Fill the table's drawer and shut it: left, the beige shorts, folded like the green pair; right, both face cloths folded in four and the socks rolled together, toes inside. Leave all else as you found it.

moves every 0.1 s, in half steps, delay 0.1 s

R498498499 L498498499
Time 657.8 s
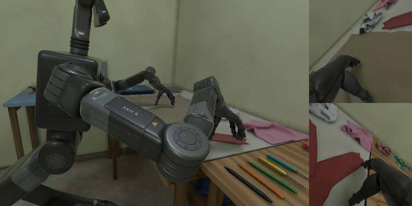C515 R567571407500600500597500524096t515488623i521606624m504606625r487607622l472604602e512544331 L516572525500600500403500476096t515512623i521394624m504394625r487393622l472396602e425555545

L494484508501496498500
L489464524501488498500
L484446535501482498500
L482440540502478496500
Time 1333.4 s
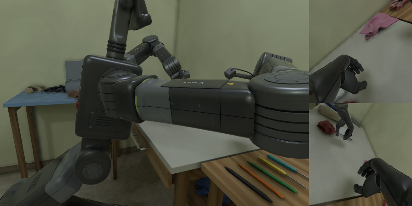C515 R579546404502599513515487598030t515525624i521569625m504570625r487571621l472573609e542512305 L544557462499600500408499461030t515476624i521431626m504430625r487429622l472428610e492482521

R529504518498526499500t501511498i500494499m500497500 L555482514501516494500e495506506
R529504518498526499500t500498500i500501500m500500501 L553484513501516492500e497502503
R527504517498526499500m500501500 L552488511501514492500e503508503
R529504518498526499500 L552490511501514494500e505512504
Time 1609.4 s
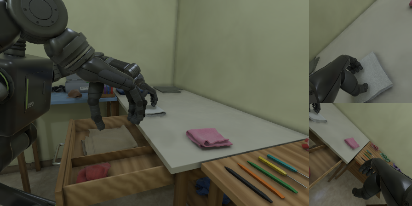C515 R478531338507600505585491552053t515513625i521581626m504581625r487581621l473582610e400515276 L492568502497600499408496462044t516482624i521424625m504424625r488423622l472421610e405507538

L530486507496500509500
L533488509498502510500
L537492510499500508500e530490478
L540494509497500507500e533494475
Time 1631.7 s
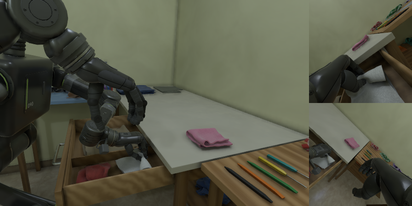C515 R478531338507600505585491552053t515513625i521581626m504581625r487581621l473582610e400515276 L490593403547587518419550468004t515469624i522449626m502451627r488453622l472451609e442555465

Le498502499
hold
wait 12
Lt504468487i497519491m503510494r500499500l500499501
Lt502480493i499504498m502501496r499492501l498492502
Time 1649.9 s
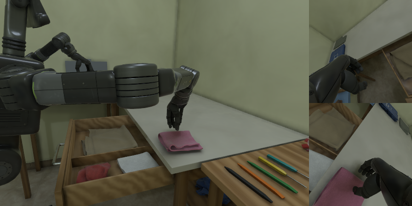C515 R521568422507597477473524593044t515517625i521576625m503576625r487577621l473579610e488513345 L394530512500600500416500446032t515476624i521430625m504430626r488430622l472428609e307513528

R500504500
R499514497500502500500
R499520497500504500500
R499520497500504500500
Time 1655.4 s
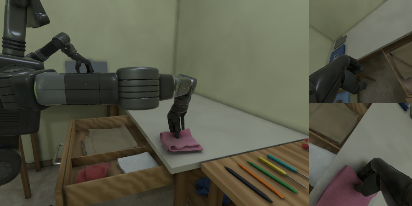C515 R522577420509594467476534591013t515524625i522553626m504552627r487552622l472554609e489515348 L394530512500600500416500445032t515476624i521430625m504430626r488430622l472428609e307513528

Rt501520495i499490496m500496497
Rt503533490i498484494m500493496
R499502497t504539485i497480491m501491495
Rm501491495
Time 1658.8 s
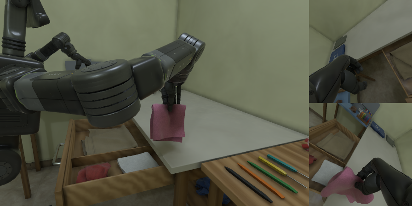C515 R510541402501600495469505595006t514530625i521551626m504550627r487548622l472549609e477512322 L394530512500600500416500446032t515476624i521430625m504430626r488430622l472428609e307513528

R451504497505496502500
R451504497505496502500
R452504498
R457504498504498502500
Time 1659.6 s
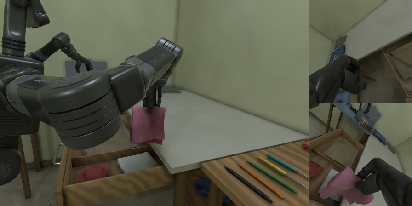C515 R492544401499600502465498593006t515530625i521551626m504551627r487548622l472549609e471516312 L394530511500600500416500446032t515476624i521430625m504430626r488430622l472428609e307513528

R483524494502500501500
R484530493502498501500
R485534493
R487538494502498501500
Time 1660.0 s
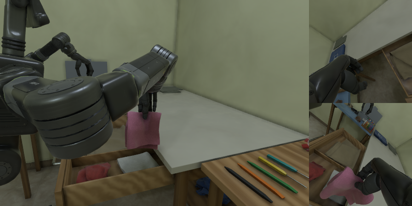C515 R489549399498600503464496593006t515530625i521551626m504551627r487548622l472549609e468518309 L394530511500600500416500446032t515476624i521430625m504430626r488430622l472428609e307513528

R492542494
R494544493
R498528495
hold
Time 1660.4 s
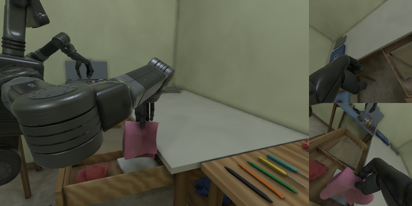C515 R487557398498600504463495593006t515530625i521551626m504551627r487548622l472549609e466520307 L394530511500600500416500446032t515476624i521430625m504430626r488430622l472428609e307513528

hold
hold
hold
hold
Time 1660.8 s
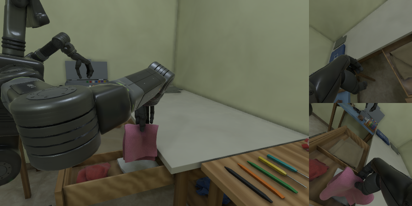C515 R487559398498600504463495593006t515530625i521551626m504551627r487548622l472549609e466520306 L394530511500600500416500446032t515476624i521430625m504430626r488430622l472428609e307513528

hold
R496502489
R494508480498500499500
R492512474497500497500
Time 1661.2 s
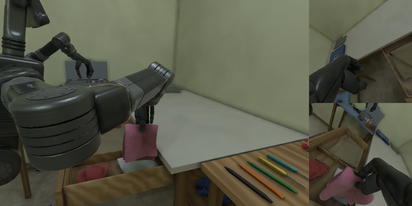C515 R487559397498600504463495593006t515530625i521551626m504551627r487548622l472549609e465520306 L394530512500600500416500445032t515476624i521430625m504430626r488430622l472428609e307513528

R494514475497500497500
R497514479496500498500
R499516484496500498500
R501516487496498498500
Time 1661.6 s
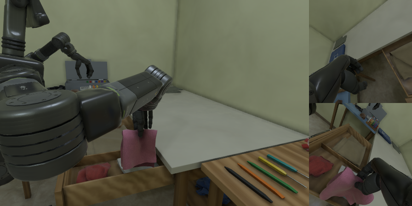C515 R486562392499600502464498593006t515530625i521551626m504551627r487548622l472549609e462521303 L394530511500600500416500446032t515476624i521430625m504430626r488430622l472428609e307513528

R502518490496498498500
R501520492496500498500
R501520494496500498500
R501522494496500498500
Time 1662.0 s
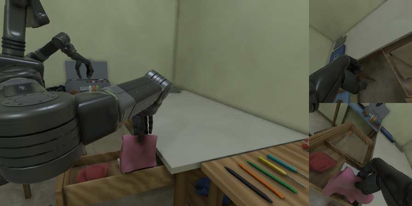C515 R486566390501600499463501593006t515530625i521551626m504550627r487548622l472549609e461522302 L394530511500600500416500446032t515476624i521430625m504430626r488430622l472428609e307513528

R500522496
R497520501
R498520505
R496522509
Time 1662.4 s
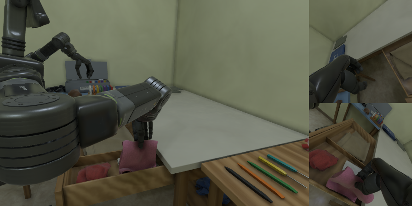C515 R486571389501600498463503593006t515530625i521551626m504550627r487548622l472549609e460522302 L394530511500600500416500446032t515476624i521430625m504430626r488430622l472428609e307513528

R494522513
R494520517502500501500
R493520521
R493522521
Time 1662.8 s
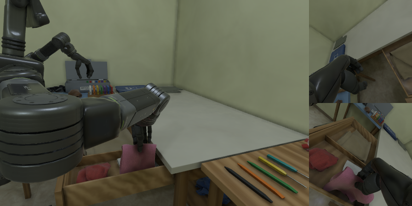C515 R485576392501600498463502593006t515530625i521551626m504550627r487548622l472549609e462522303 L394530511500600500416500446032t515476624i521430625m504430626r488430622l472428609e307513528

R492520518
R492520518502500501500
R493520521504500500500
R493520521504500500500
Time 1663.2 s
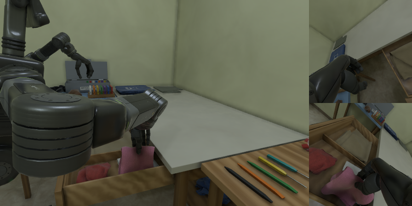C515 R484581396500600499463501593006t515530625i521551626m504550627r487548622l472549609e465522305 L394530511500600500416500446032t515476624i521430625m504430626r488430622l472428609e307513528

R493520521504500502500
R493520521504500502500
R492520523504500502500
R491520524504500502500e518496515
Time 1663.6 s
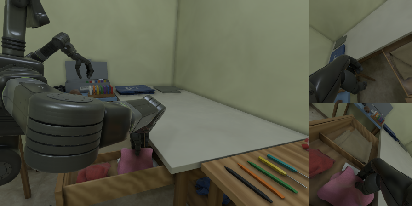C515 R483585400500600501463499593006t515530625i521551626m504551627r487548622l472549609e467523308 L394530511500600500416500446032t515476624i521430625m504430626r488430622l472428609e307513528

R492518523504500500500
R495510515
R496504505502500501500
hold
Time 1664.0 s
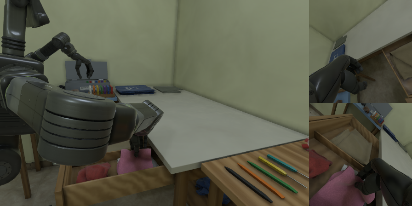C515 R481589405499600503463497593006t515530625i521551626m504551627r487548622l472549609e470522311 L394530512500600500416500446032t515476624i521430625m504430626r488430622l472428609e307513528

hold
hold
R498504504
R496510509
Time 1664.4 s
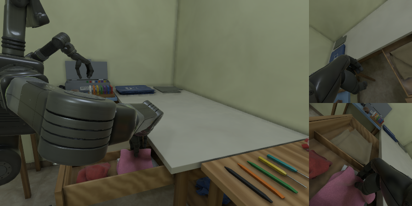C515 R481589405499600504463496593006t515530625i521551626m504551627r487548622l472549609e470522311 L394530511500600500416500446032t515476624i521430625m504430626r488430622l472428609e307513528

R495512511
R495512511
R495512511
R495512511502500501500
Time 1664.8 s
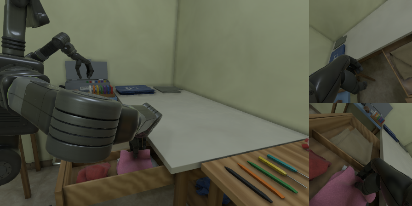C515 R480592407499600504463496593006t515530625i521551626m504551627r487548622l472549609e471523313 L394530512500600500416500445032t515476624i521430625m504430626r488430622l472428609e307513528

R495510511
R497510512
R497510512
R496512509
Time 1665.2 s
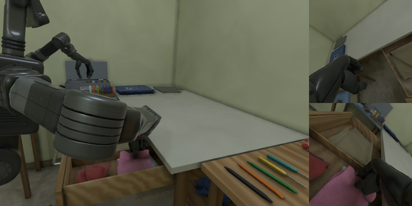C515 R479595410498600504463495593006t515530625i521551626m504551627r487548622l472549609e473523315 L394530511500600500416500445032t515476624i521430625m504430626r488430622l472428609e307513528

R495508506
hold
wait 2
R499498502t504533487i498482492m501490495r500502500l499502501
Rt502517494i499497498m500504498r500507500l498510502
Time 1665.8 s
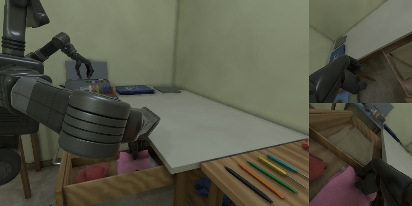C515 R479596411498600504463495593006t515530625i521551626m504551627r487548622l472549609e474524316 L394530512500600500416500446032t515476624i521430625m504430626r488430622l472428609e307513528

R498498504t501498499i500515500m500519501r500517500l499521501
R497498503t500490500i500519499m501519499r499525501l501522500
R496496505t500487500i500518498m501516498r501518500
R498496505t500488500r501509499l502507499
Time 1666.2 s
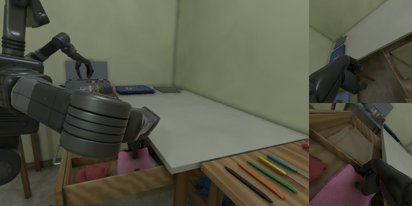C515 R479596411498600504463495593022t515528624i521564626m504566627r487565623l471568611e475524317 L394530512500600500416500446032t515476624i521430625m504430626r488430622l472428609e307513528

R498496505t500492500i500503500m500503500l501503499
R498496504
R498496504
R498496504t500499500i500499500m500499500
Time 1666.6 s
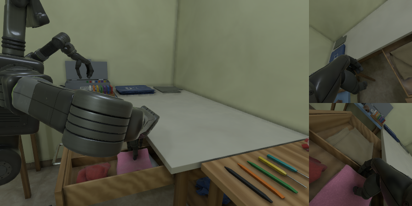C515 R478595412498600504463495593042t515517624i521574625m504574626r488574622l473575609e475524318 L394530512500600500416500446032t515476624i521430625m504430626r488430622l472428609e307513528

R498496504t500501500
R497496503t500502500
R497498503t500503500
Rt500504500
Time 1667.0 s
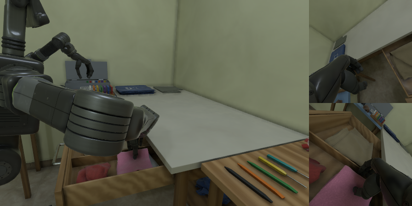C515 R478595413498600504463495593041t515517624i521573625m504573626r488574622l473576609e475524318 L394530512500600500416500446032t515476624i521430625m504430626r488430622l472428609e307513528

hold
hold
Rt500502500
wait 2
R498490499t500503500i500498500m500497500r500497500l500498500
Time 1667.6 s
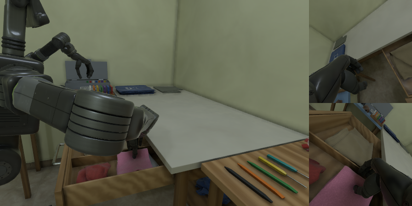C515 R478595413498600505463495593037t515521624i521573625m504573626r488574622l473576609e476524318 L394530512500600500416500446032t515476624i521430625m504430626r488430622l472428609e307513528

R498482499t500504500m500498500r500494500l500494500
R498476499t501513498i500493499m500496499r500494500l500494500
R498474499t500501500i500499500m500499500r500499500l500498500
R498472499i500500501r500502500l500502500
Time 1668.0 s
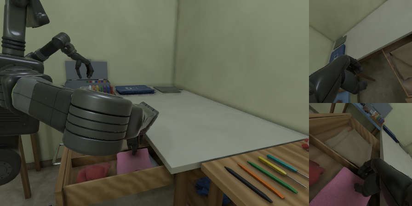C515 R478592413498600505463495593025t516529624i521569625m504570625r488568622l473570609e475523317 L394530512500600500416500446032t515476624i521430625m504430626r488430622l472428609e307513528

R496470498502500501500i500502501
R495468496502508501500
R494464493500514500500
R492456490500518500500
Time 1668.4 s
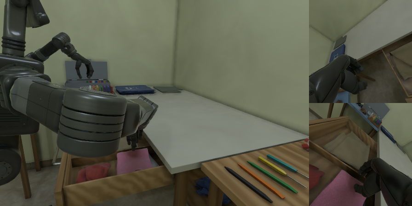C515 R477586413498600505466494594031t515524624i521570626m504570626r488570622l473572609e474522315 L394530512500600500416500446032t515476624i521430625m504430626r488430622l472428609e307513528

R491452485502520501500
R489450480502520501500
R488450477500520500500
R491452476500520500500
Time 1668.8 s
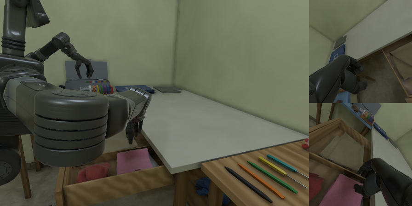C515 R475576410499600506480494598031t515524624i521570626m504570626r488570622l473572609e468521309 L394530512500600500416500446032t515476624i521430625m504430626r488430622l472428609e307513528

R492456474502518501500
R496460474502518501500
R498464475500520500500
R502470477500522500500
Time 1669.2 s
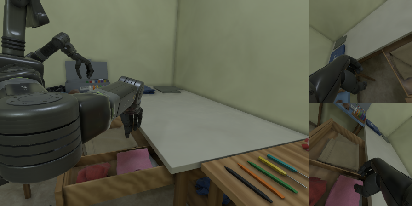C515 R474567404500600507494493600031t515524624i521570626m504570626r488570622l473572609e461522302 L394530511500600500416500446032t515476624i521430625m504430626r488430622l472428609e307513528

R503476475502526501500e466514474
R504476471503528499500e462518472
R505478469503528499500e461518474
R506476468503528499500e460516477
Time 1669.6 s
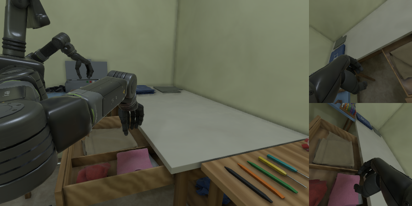C515 R475562399502600509512491599031t515524624i521570626m504570626r488570622l473572609e454524297 L394530511500600500416500446032t515476624i521430625m504430626r488430622l472428609e308514528

R507480466500528500500e462514478
R508480464500528500500e459514479
R509480460501528498500e456518480
R508482458503528499500
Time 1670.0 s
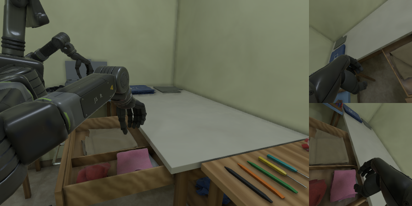C515 R477558391504600509532490594031t515524624i521570626m504570626r488570622l473572609e445527292 L394530511500600500416500446032t515476624i521430625m504430626r488430622l472428609e307513528

R511482457503528499500
R511484457500528500500
R512484455500528500500
R513486451501528498500
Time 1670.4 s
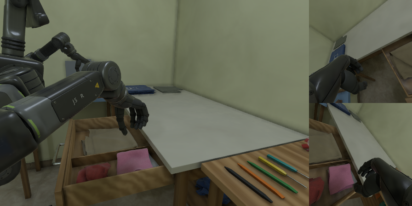C515 R479554382506599510551489586031t515524624i521570626m504570626r488570622l473572609e435531289 L394530511500600500416500445032t515476624i521430625m504430626r488430622l472428609e307513528

R514488449503528499500e452522489
R513492447503528499500e452524494
R516492446501528498500
R517494444501528498500
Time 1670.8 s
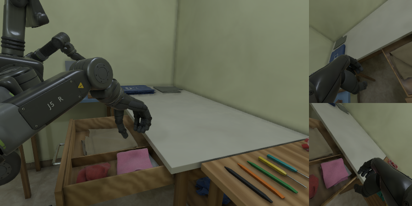C515 R482552371509599510567486573031t515524624i521570626m504570626r488570622l473572609e425535286 L394530511500600500416500446032t515476624i521430625m504430626r488430622l472428609e307513528

R515496448500526500500
R510498467500518500500
hold
R502500501500500500500
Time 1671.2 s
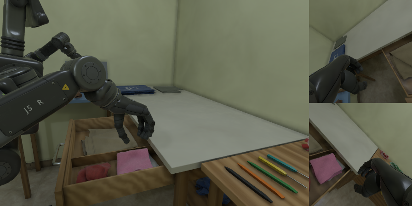C515 R485552362511599509577486562031t515524624i521570626m504570626r488570622l473572609e417537285 L394530511500600500416500446032t515476624i521430625m504430626r488430622l472428609e307513528

hold
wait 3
R501500503
R503500503
hold
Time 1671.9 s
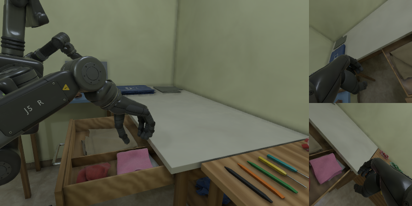C515 R485552363511599509577486562031t515524624i521570626m504570626r488570622l473572609e417537285 L394530511500600500416500445032t515476624i521430625m504430626r488430622l472428609e307513528

hold
hold
B498502499
B492507495
B484515489
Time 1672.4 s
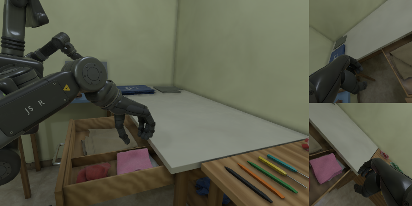C515 R485552363511599509577486562031t515524624i521570626m504570626r488570622l473572609e417537285 L394530511500600500416500446032t515476624i521430625m504430626r488430622l472428609e307513528

B476523482
B468530477
B461536473
B456541469
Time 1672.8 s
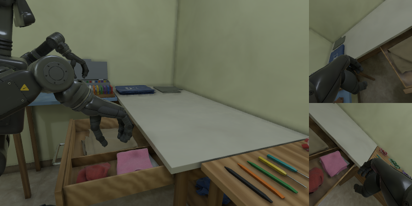C515 R467552357511599508580486558031t515524624i521570626m504570626r488570622l473572609e399537284 L385530511500600500413500450032t515476624i521430625m504430626r488430622l472428609e300513532

B454545467
B451547465
B450548464
B451547464
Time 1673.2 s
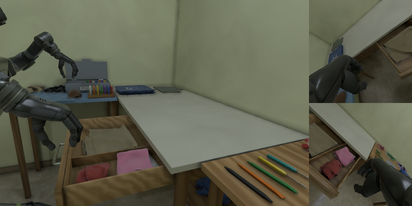C515 R436552350512599507586486550031t515524624i521570626m504570626r488570622l473572609e362537284 L369530511500600500409500459032t515476624i521430625m504430626r488430622l472428609e287513540

B453545466
B457541470
B463536474
B470529478
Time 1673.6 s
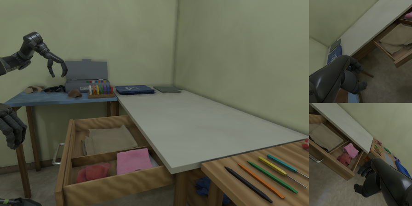C515 R404552347513599506590485541031t515524624i521570626m504570626r488570622l473572609e324537288 L352530513500600500405500468032t515476624i521430625m504430626r488430622l472428609e274513549

B477521483
B485513489
B494505496
hold
